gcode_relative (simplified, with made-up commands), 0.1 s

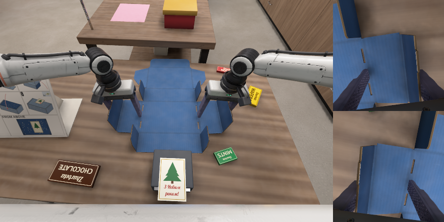R 495 -181 22, 0 12 -99, 2 99 12, 86. L 500 158 20, -1 -11 -99, 2 99 -11, 86. Base. Head 0 55. Camera 142 0 551, 57 0 -82, 0 -100 0

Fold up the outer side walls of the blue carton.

T1 G91 G1 X0.2 Y2.1 Z-0.7 A0.0 B0.0 C0.0 S85.6
T2 G91 G1 X-0.2 Y-2.4 Z-0.5 A0.0 B0.0 C0.0 S86.3
